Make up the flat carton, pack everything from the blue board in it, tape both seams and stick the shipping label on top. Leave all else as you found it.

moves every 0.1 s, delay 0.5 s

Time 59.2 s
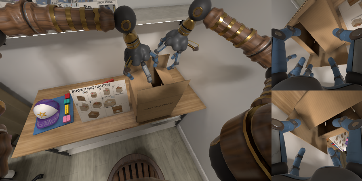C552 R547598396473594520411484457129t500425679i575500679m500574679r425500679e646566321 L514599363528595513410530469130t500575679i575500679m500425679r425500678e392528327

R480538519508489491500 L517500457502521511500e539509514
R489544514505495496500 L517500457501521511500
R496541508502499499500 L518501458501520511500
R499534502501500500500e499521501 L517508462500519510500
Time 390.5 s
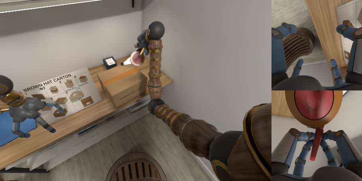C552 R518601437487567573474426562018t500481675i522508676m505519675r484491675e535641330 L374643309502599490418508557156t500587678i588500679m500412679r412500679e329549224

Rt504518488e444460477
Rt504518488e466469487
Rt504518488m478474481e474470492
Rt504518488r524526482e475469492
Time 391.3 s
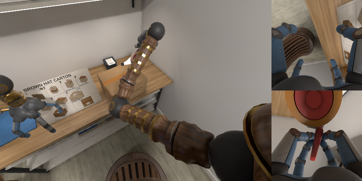C552 R518601437487566574474426562018t500481675i522508676m505519675r484491675e483617315 L374643309502599490418508557156t500587678i588500679m500412679r412500679e329549224

R501498499t505518488e483460494
Rt505518488m477474482e485460494
Rt505518488e488460495
Rt505518489e489460494
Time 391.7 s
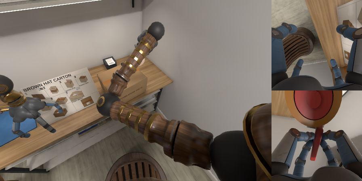C552 R518601436487566574474426562018t500481675i522508676m505519675r484491675e472603312 L374643309502599490418508557156t500587678i588500679m500412679r412500679e329549224

R501498498t505518488e492466495
Rt505518488e496481497
Rt505518488
Rt505518489
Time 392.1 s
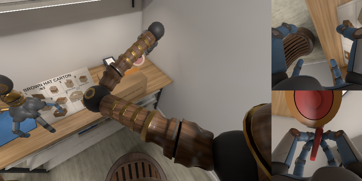C552 R518601437487566574474426562018t500481675i522508676m505519675r484491675e465587309 L374643309502599490418508557156t500587678i588500679m500412679r412500679e329549224

Rt505518489
Rt505518489
R501497498499500501500t505518488 L501498499
R501492498t505518488e501493501 L501493499e500496502
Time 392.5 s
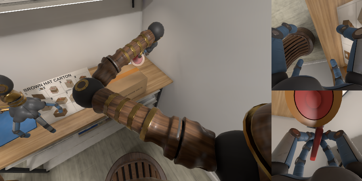C552 R518601437487566574474426562018t500481675i522508676m505519675r484491675e462574307 L374643309502599490418508557156t500587678i588500679m500412679r412500679e329549225

R502483499t505518488e501485501 L501484499e500487502
R502476499t505518488e501477501 L502477499e500480502
R502473498t505518489e500475501 L502474498e500478502
R502472498t505518489e500475501 L501473499e500478502
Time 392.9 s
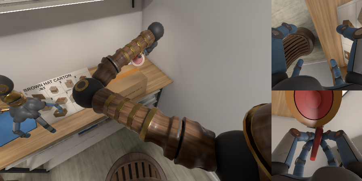C552 R518601436488567574474426562018t500481675i522508676m505519675r484491675e462574306 L374644309502599490418508557156t500587678i588500679m500412679r412500679e329549224

R501475499t505518489e500476501 L501475499e500479502
R501481499t505518488e500480501 L501482499e499483503
R501489499t505518488e500487500 L501490499e499490503
Rt505518488e500495500
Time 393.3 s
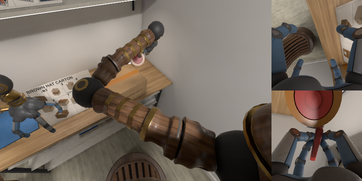C552 R518600436488567573474426562018t500481675i522508676m505519675r484491675e462575307 L374643309502599490418508557156t500587678i588500679m500412679r412500679e330550224

Rt505518489
Rt505518489
Rt505518489
Rt505518488
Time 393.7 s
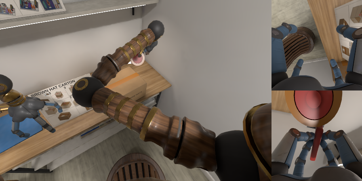C552 R518600437488567573474426563018t500481675i522508676m505519675r484491675e462574307 L374643309502599490418507557156t500587678i588500679m500412679r412500679e330549224

R502498498t505518488 B501501503
Rt505518488 B503504511
Rt505518489 B505507521
Rt505518489 B508511532
Rt505518489 B511515542
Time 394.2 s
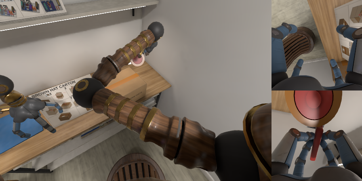C552 R518601436488567573474426562018t500481675i522508676m505519675r484491675e462574307 L374644309502599490418508557156t500587678i588500679m500412679r412500679e330549224

Rt505518488 B513519551
Rt505518488 B514521558
Rt505518488 B515523565
Rt505518489 B516525571
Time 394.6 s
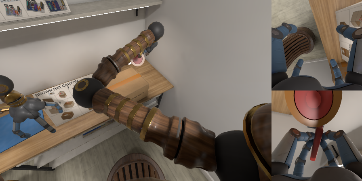C552 R518601436487567573474426562018t500481675i522508676m505519675r484491675e461574307 L373643309502599490418507557156t500587678i588500679m500412679r412500679e328549224

Rt505518489 B517527575
Rt505518489 B518528577
Rt505518488 B518528577
Rt505518488 B518527576
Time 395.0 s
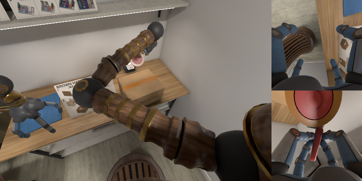C552 R518601436487567573474427563018t500481675i522508676m505519675r484491675e461574306 L373644309502599490418508557156t500587678i588500679m500412679r412500679e329549224

Rt505518488 B517526574
Rt505518489 B516525571
Rt505518489 B515523565
Rt505518489 B514521558
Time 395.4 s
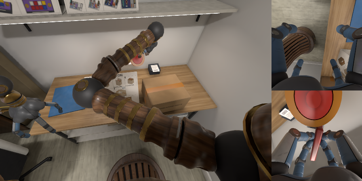C552 R518601436487567573474427563018t500481675i522508676m505519675r484491675e461574306 L374644309502599490418508557156t500587678i588500679m500412679r412500679e329549224

Rt505518488 B512518550
Rt505518488 B510514541
Rt505518488 B507511531
Rt505518489 B505507521
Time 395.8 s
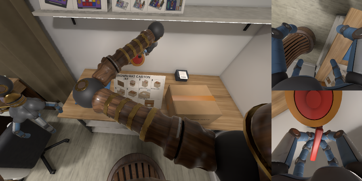C552 R518601436488567573474427563018t500481675i522508676m505519675r484491675e462574306 L374644309502599490418508557156t500587678i588500679m500412679r412500679e330549224

Rt505518489 B503503510
Rt505518489
Rt505518489
Rt505518488
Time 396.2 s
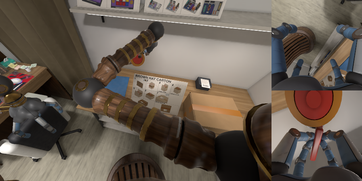C552 R519601436488567573474427563018t500481675i522508676m505519675r484491675e463574307 L374644309502599490418508557156t500587678i588500679m500412679r412500679e330549224

Rt505518488
Rt505518488
Rt505518489
Rt505518489
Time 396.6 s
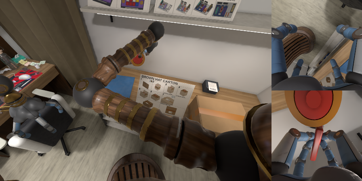C552 R519601436488567573474427563018t500481675i522508676m505519675r484491675e462574307 L374644309502599490418508557156t500587678i588500679m500412679r412500679e330549224

Rt505518489
Rt505518489
Rt505518489
R509499495498503502500t505518488
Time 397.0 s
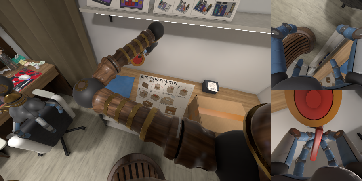C552 R518601436487567573474426562018t500481675i522508676m505519675r484491675e462574307 L374644309502599490418508557156t500587678i588500679m500412679r412500679e329549224

R520501489496508505500t505518488
R533504483495513507500t505518489e502489505
R543506479493517509500t505518489e502487506
R549506477493520510500t505518489e504485510
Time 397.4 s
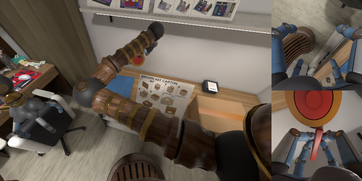C552 R518601436487567573474426563018t500481675i522508676m505519675r484491675e462574307 L374644309502599490418508557156t500587678i588500679m500412679r412500679e329549224

R552507476493521510500t505518488e506484512
R552508475493522510500t505518488e507485514
R552505476494522510500t505518488i469476478m477475482e508485515
R552510476494523509500t505518489e511490517
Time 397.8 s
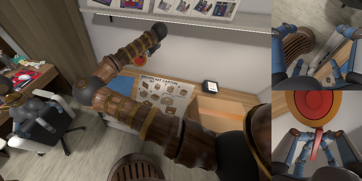C552 R526603432492569572485428568018t500481675i522508676m505519675r484491675e462572307 L374644309502599490418508557156t500587678i588500679m500412679r412500679e330549224

R552509478495523509500t505518489e514488520
R548519487494520508500t505518489e518497525
R541530502493515506500t505518488e522503529
R530540516492509505500t505518488e525510530
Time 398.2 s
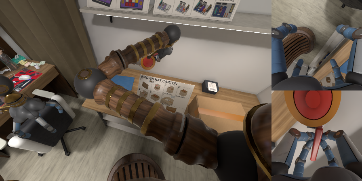C552 R548606422503575566519434573018t500481675i522508676m505519675r484491675e465566312 L374644309502599490418507557156t500587678i588500679m500412679r412500679e329549224

R520543525493504504500t505518488e528515530
R515544529493501503500t505518488e527517527
R513545530493499503500t505518488e530519527
R512546529492499504500t505518489e533519527
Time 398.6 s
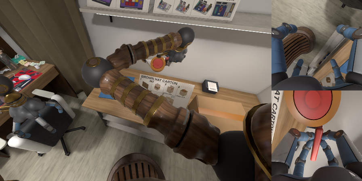C552 R570613413514581557550444566019t500481675i522507676m505519675r484492675e471563322 L374644309502599490418508557156t500587678i588500679m500412679r412500679e329549225

R511547527490499505500t505518489e535516526
R510549524487499505500t505518488e541516527
R508550521485499506500t505518488e547518527
R506547518485500507500t505518488e550518525
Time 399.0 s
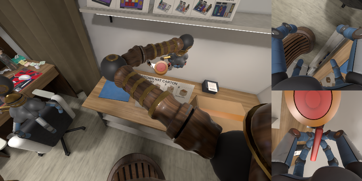C552 R581633422515588546558455567019t500481675i522507676m505519675r484492675e483569334 L374644309502599490418508557156t500587678i588500679m500412679r412500679e329549224

R505544515485500507500t505518488e552517522
R504540513486499506500t505518488e554517519
R504538511489499505500t505518488e552518514
R504538509491500505500t505518488e552519510
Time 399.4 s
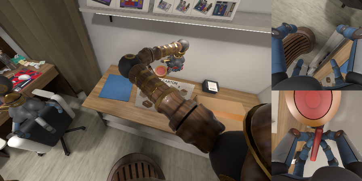C552 R585654434510595531560470574019t500481675i522507676m505519675r484491675e499577346 L374643309502599490418507557156t500587678i588500679m500412679r412500679e329549224

R503538506493500505500t505518488e548520507
R501534503t505518488e534518502
R500528500t505518488e520514498
R499519499t505518488e514509498
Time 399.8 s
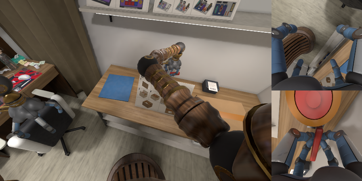C552 R587675440502600507562493578019t500481675i522508676m505519675r484491675e522585355 L373643309502599490418507557156t500587678i588500679m500412679r412500679e329549223

R500514498t505518489
R500511499t505518489
R501509498t505518489
R501504499t505518488
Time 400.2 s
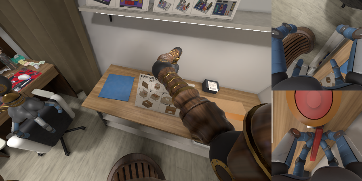C552 R588692443499600496562504578018t500481675i522508676m505519675r484491675e539593358 L373643309502599490418507557156t500587678i588500679m500412679r412500679e329549223

Rt505518488r525526481
Rt505518488
Rt505518489
R501501499t502510494i480487489m491484491r516513490
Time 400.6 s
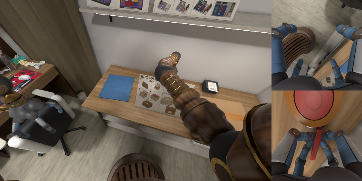C552 R588701443498600497562504578018t500481675i522508676m505519675r484491675e543598358 L373644309502599490418508557156t500587678i588500679m500412679r412500679e329549223

R501501499500500499500t500501499i498499499m499498499r502502499
Rt500499500i501500500m500501500r499500500
Rt500499500i501499500m499502500r498501500
Rt500498500i501499500m498502500r498501500
Rt500498500i502498500m498503500r497502500
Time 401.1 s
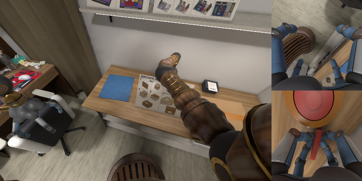C552 R588702444497600498562504579018t500481675i522508676m505519675r484491675e544598358 L373644309502599490418508557156t500587678i588500679m500412679r412500679e329549224

Rt500489502i510496502m496511502r485504502
Rt500482503i517495502m495517503r477505503
Rt500486502i518494502m496514502r479509503
Rt500494501i508494501m498508501r491506502
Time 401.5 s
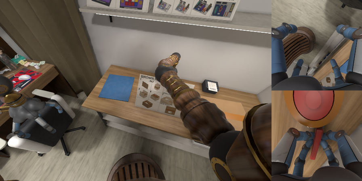C552 R588702444498600498562503579023t500479675i523509676m507521675r482490675e543598358 L373644309502599490418508557156t500587678i588500679m500412679r412500679e329549224

Ri501496501m499503501r499504501
hold
hold
Ri499500500
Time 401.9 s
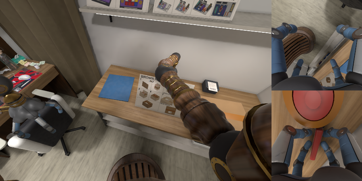C552 R588702444498600497562503579050t500464678i535505678m502534677r466494677e543599357 L373644309502599490418508557156t500587678i588500679m500412679r412500679e329549224

R501496499
R501489499
R501481499
R500472498
R500466498e492482504
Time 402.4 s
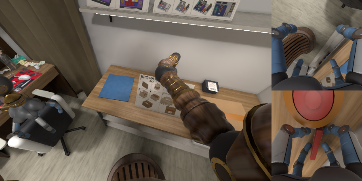C552 R588702444498600497562503579058t500461678i539500679m500539679r461500679e543599357 L373644309502599490418508557156t500587678i588500679m500412679r412500679e329549224

R501462499e494480505
R501469499e496484503
R501485499e502493503
Re506500502
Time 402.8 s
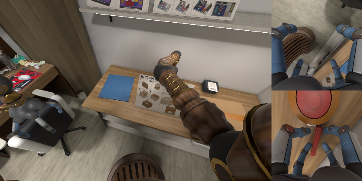C552 R588696444498600498562503579058t500461678i539500679m500539679r461500679e541596358 L373644309502599490418508557156t500587678i588500679m500412679r412500679e329549224

hold
hold
hold
hold
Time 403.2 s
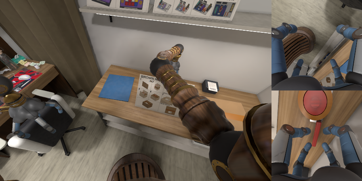C552 R588682444498600498562503579058t500461678i539500679m500539679r461500678e536588359 L373644309502599490418508557156t500587678i588500679m500412679r412500679e329549224

R500499499
R500499499
hold
hold
